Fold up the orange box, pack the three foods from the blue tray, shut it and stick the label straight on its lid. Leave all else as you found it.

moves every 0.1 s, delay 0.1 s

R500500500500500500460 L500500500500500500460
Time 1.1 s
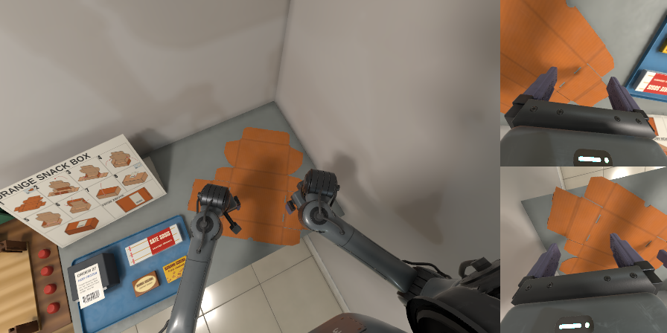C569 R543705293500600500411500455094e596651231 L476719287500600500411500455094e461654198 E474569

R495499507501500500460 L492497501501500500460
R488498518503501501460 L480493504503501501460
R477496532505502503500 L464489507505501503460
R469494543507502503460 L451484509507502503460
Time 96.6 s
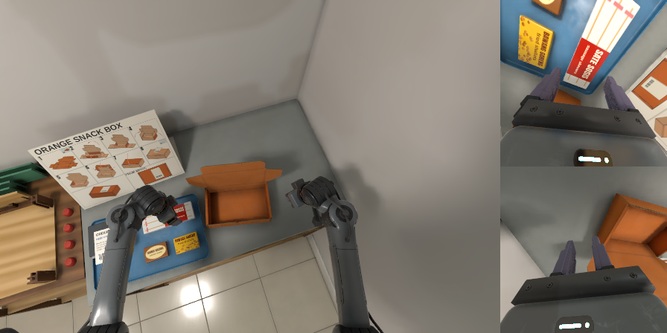C568 R538714306484596523415499447033e555655206 L426729292502600503447498585082e424655206 E512568

R520493501502489501500 L481516497498517502500
R514495501501492500500 L490520497499509501500
R506498500500496500500 L496514499
R502500500500499500500 L499504500
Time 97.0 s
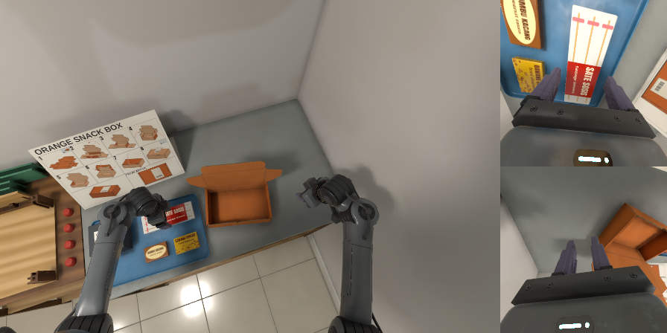C568 R546712307480595523425500434030e554654209 L419737290500600500467500594082e415654210 E512568

L500500500500500500500
hold
L500502500500500500503
L501509500
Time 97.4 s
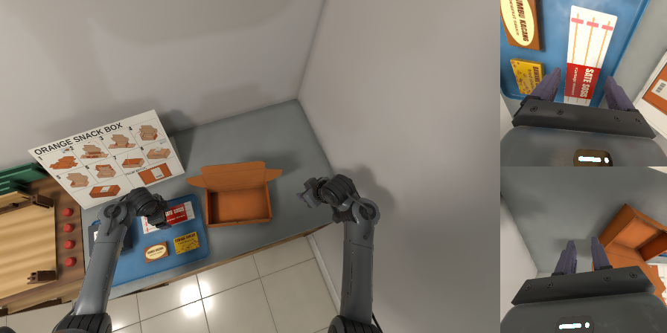C568 R546712307479595523425500434030e554654209 L419737291500600500467500594082e414654210 E512568

L501518499500500500496
L500520500
L500519500
L500513500500500500496
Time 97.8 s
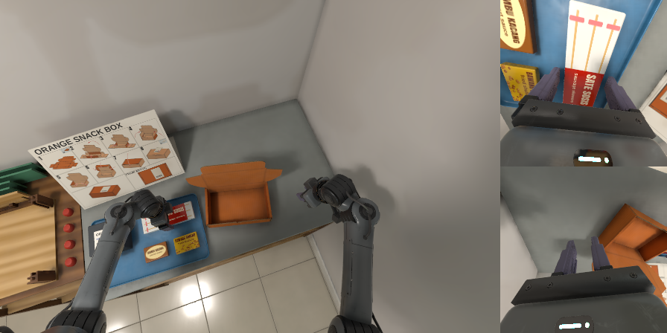C568 R546712307480595523425500434030e554654209 L419744290500600500467500594085e411653212 E512568

L500506500500500500496
L500502500500500500496
hold
hold
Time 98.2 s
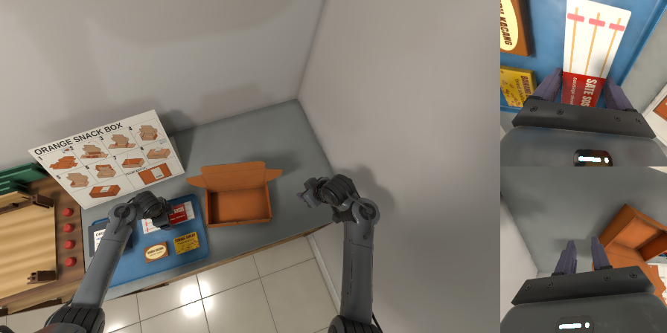C568 R546712307480595523425500434030e554654209 L419747290500600500467500594079e409653214 E512568

L500500500500500500496
hold
L500500500500500500496
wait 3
L500496500
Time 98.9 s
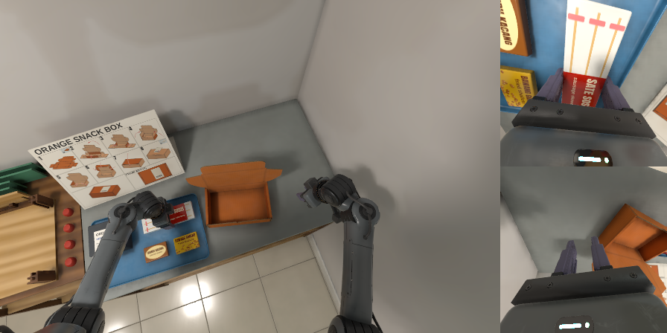C568 R546712307480595523425500434030e554654209 L419747290500600500467500594070e409653214 E512568

L500490500
L500481500
L501472500
L500475500
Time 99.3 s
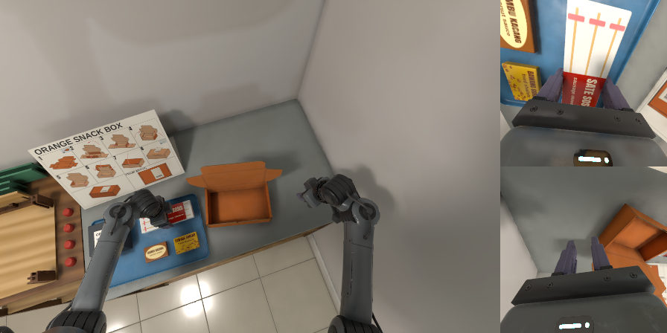C568 R546712307479595523425500434030e554654209 L419741290500600500467500594070e411653212 E512568

L499488500
hold
hold
hold
L506490503500505500500
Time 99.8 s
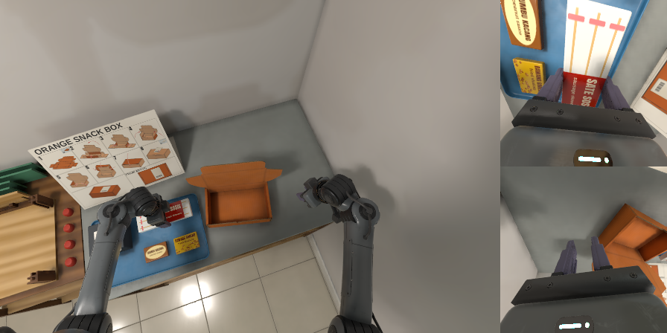C568 R546712307479595523425500434030e554654209 L419736290500600500467501594070e414654210 E512568

L515479507500511500500
R501500500 L528474511500514500500
L541475512500513500500
L550484510500508500500
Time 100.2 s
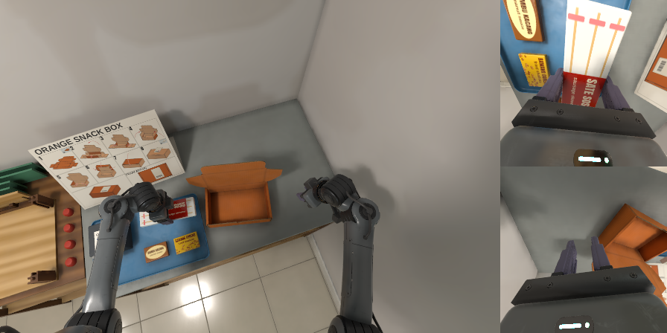C568 R546712307479595523425500434030e554654209 L426728293500600500481500598070e420655213 E512568

L554494508500503500500
L555499507500501500500
L556500508
L556500508
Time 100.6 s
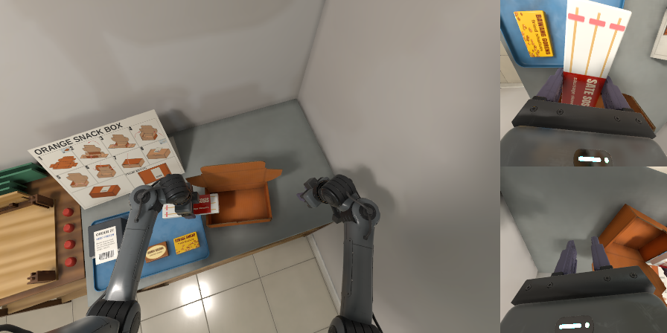C568 R546712307480595523425500434030e554654209 L449724297500600500488500599070e427656218 E512568

L556500507
L556500507
L554501507
L542510505
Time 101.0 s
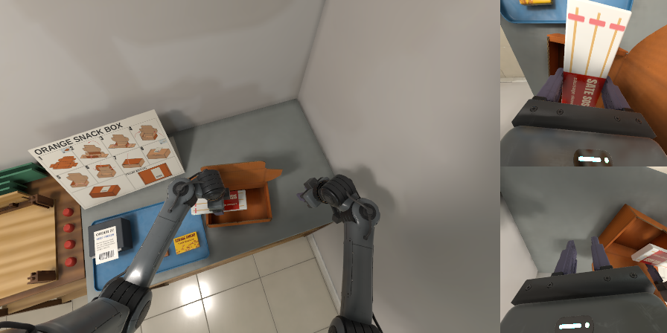C568 R546712307480595523425500434030e554654209 L474724301500600500488500599070e432655228 E512568

L527521503
L512530501
L503533501
L499531500
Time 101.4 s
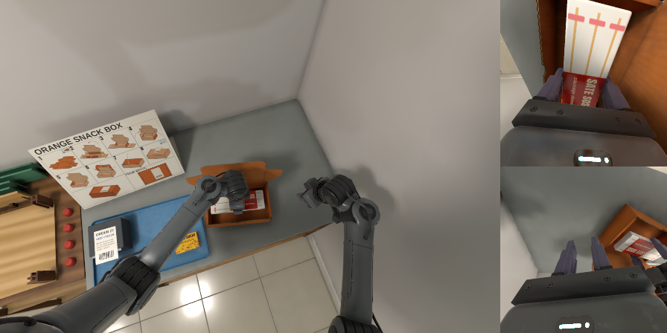C568 R546712307480595523425500434030e554654209 L488733303500600500488500599070e434653238 E512568

L499527500
L499522500
L499515500500500500517
L500508500
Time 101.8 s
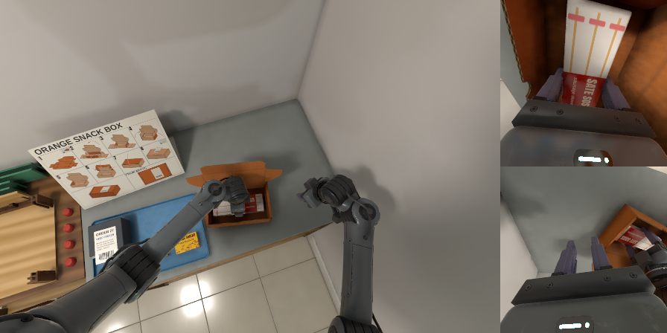C568 R546712307480595523425500434030e554654209 L487745303500600500488500599070e434652243 E512568

L501503500
hold
hold
hold
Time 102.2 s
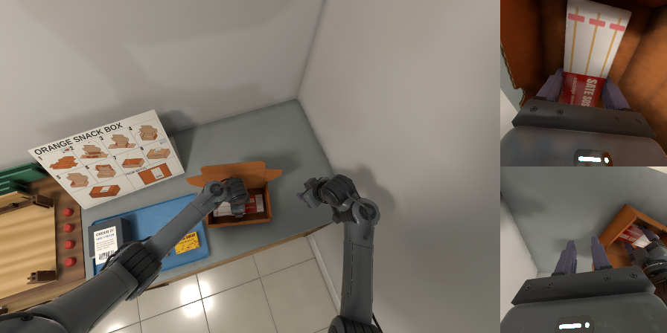C568 R546712307480595523425500434030e554654209 L487747303500600500488500599070e435651244 E512568

hold
hold
hold
hold
L500487500
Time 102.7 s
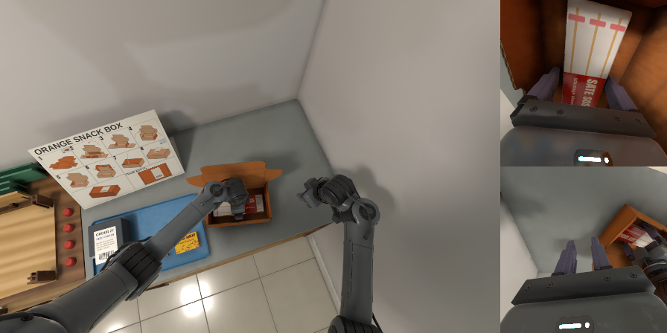C568 R546712307480595523425500434030e554654209 L487747303500600500488500599087e435651244 E512568

L500472500
L500458500
L496450498500500500497
L479460493500499500500
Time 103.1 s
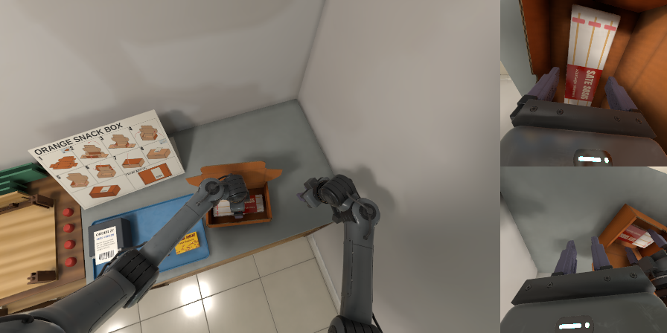C568 R546712307479595523425500434030e554654209 L487736303500600500488500599087e433653239 E512568

L459478486499498500500
L447491481499497500500
L444498480500496501492
L444501480500496501500
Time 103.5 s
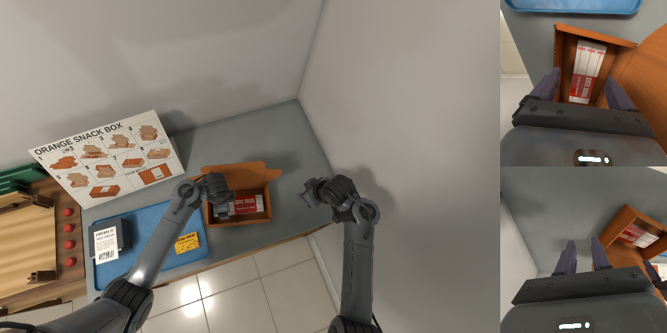C568 R546712307479595523425500434030e554654209 L472724297501600500485500599084e431656224 E512568

L445502478500497501500
L452507470500495500500
L461512462500493500500
L472517454499492501500
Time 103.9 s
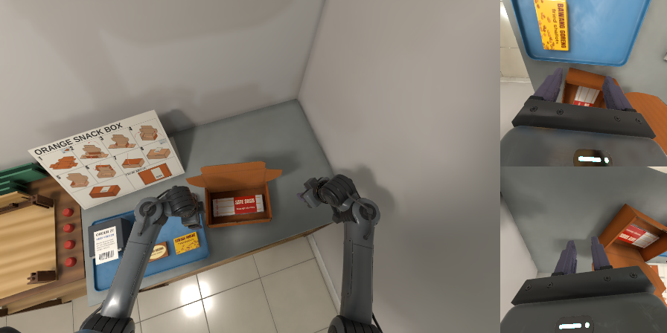C568 R546712307479595523425500434030e554654209 L449725286501600500479500598076e424655207 E512568

L482521453499492500497
L490525467500494500500
L495524485
L499514497500499500500
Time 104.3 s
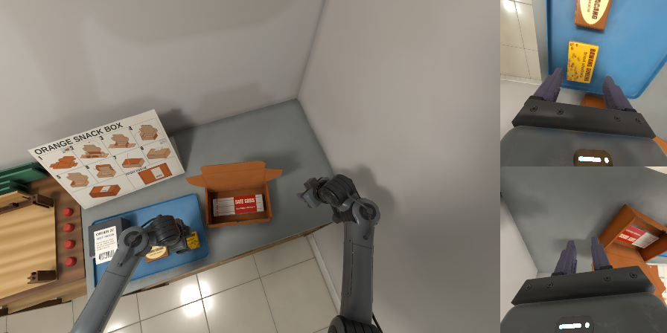C568 R546712306479595523425500434030e554654210 L440734268500600500468500595076e407649194 E512568

L501505499
hold
hold
hold
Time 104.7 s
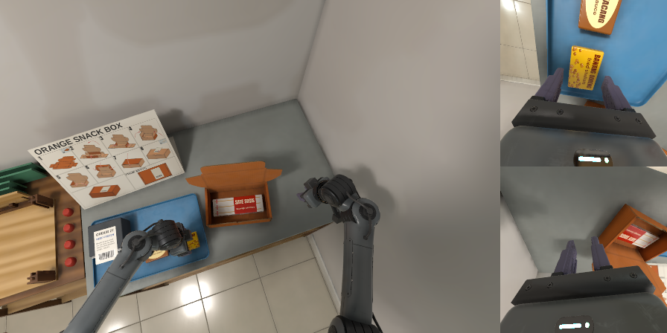C568 R546712307480595523425500434030e554654209 L440738267500600500467500594073e405648195 E512568

hold
L499508500
L499517500500500500497
L499518500
L500515500
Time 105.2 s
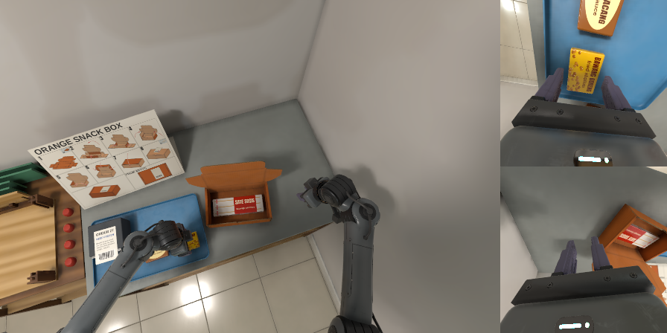C568 R546712307480595523425500434030e554654209 L439742267500600499467501594073e403648197 E512568

L500510499
L500506500
L500503500501500500497
hold
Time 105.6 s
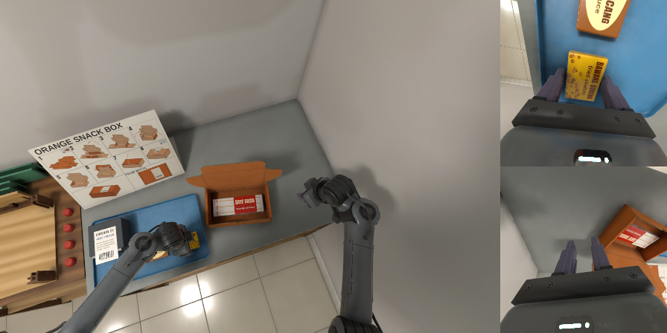C568 R546712307480595523425500434030e554654209 L439747267500600499467500594070e402648200 E512568

L500499499500500500497
hold
L501500501500500500497
hold
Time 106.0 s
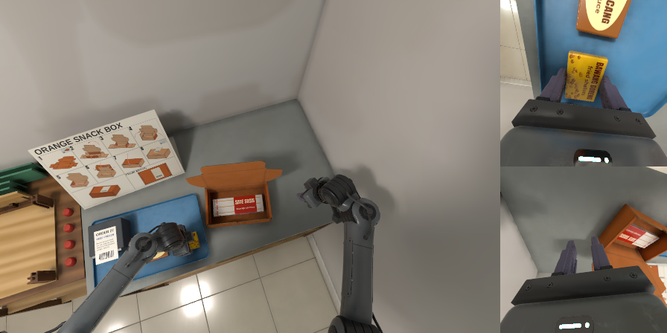C568 R546712307480595523425500434030e554654209 L439747267500600500467500594064e402648199 E512568

L500500500500500500497
hold
hold
L500499500
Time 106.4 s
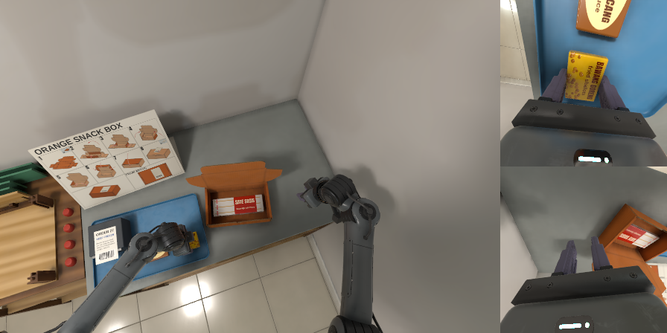C568 R546712307480595523425500434030e554654209 L439747267500600500467500594059e402648200 E512568

L500493500
L500485500
L501476500
L500472500
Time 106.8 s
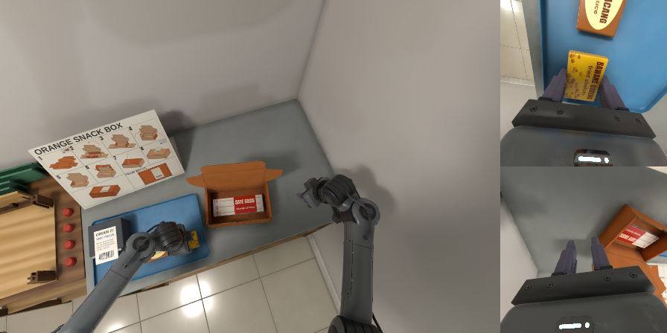C568 R546712307479595523425500434030e554654209 L439742267500600500467500594059e402648198 E512568

L499482500
L500494500
hold
hold
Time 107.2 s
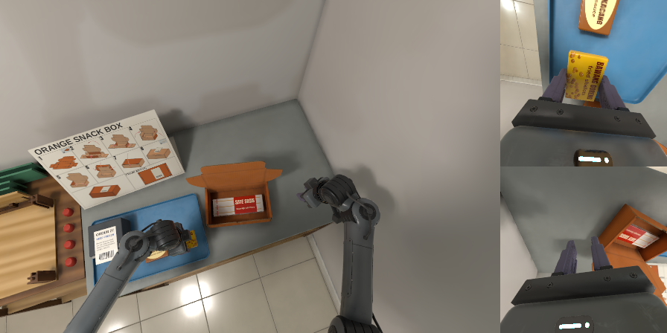C568 R546712307479595523425500434030e554654209 L439736267500600500467500594059e405648194 E512568

L502495510500503500500
L505488522500506500500
L509481535500509500500
L513478542499512500500
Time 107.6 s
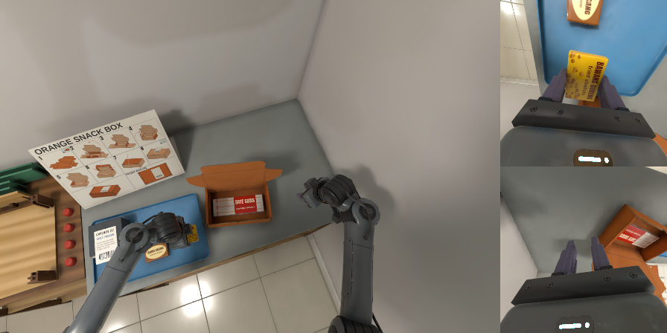C568 R546712307480595523425500434030e554654209 L441732273500600500473500596059e408650197 E512568

L524481541499511500500
L535485536500508500500
L544491526500504500500
L550497518
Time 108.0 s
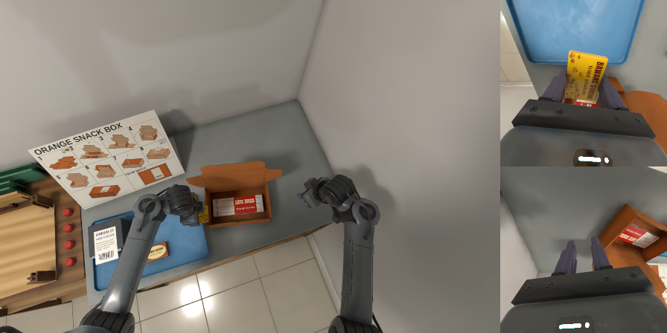C568 R546712307480595524425500434030e554654209 L453724290500600500488500599059e424655212 E512568

L552500515
L553500515
L553499515
L553499514
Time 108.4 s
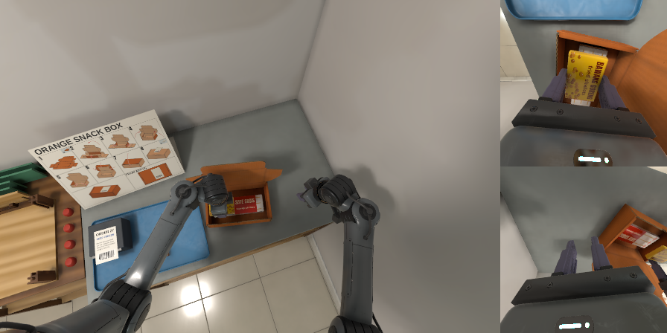C568 R546712307480595523425500434030e554654209 L476724298500600499488500599059e431656225 E512568

L551501513
L547505513
L532517508
L514528503
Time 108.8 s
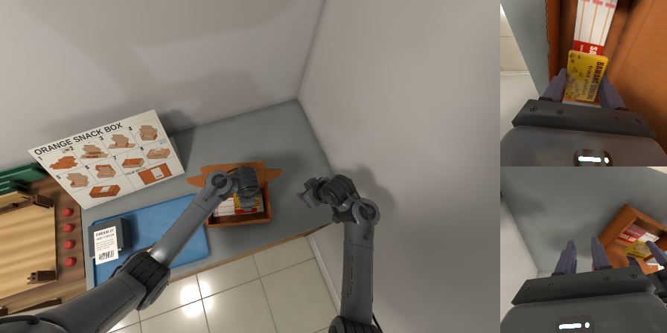C568 R546712307480595524425500434030e554654209 L498726304500600500488500599059e440653240 E512568

L502530500
L499526500
L499520500
L499516500500501500518
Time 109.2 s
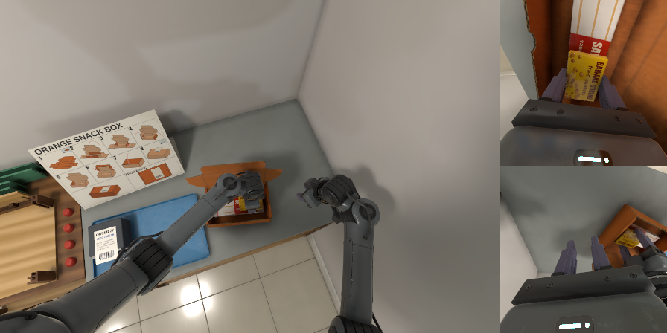C568 R546712307480595523425500434030e554654209 L500738304500600499488500599059e442650247 E512568

L500509500
L501503500
hold
hold
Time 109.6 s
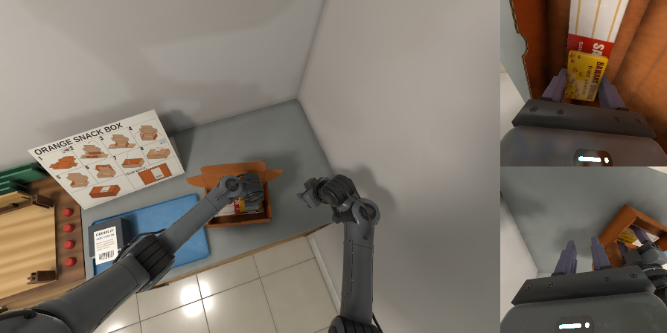C568 R546712307480595523425500434030e554654209 L500742304500600500488500599059e442649249 E512568

hold
hold
hold
hold
hold
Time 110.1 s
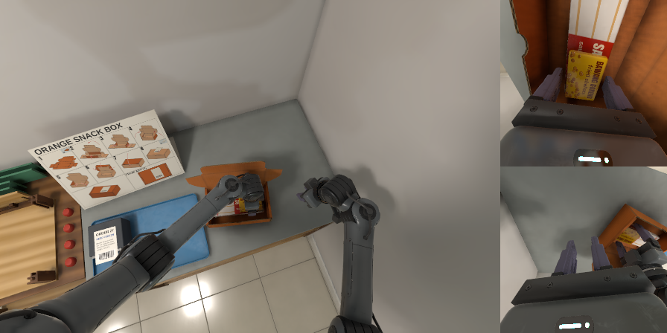C568 R546712307480595523425500434030e554654209 L500742304500600500488500599077e442649249 E512568

hold
L500487500
L499472499
L492462497
L482458494500499500497
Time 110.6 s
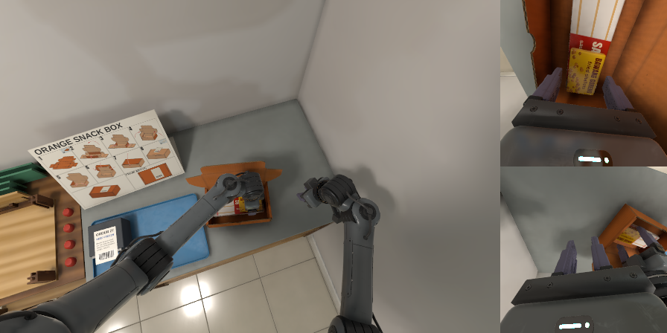C568 R546712307479595523425500434030e554654209 L500736304500600500488500599077e441650246 E512568

L464473489500498500500
L448492484500498500500
L441500481500497500500
L441500481500497500496
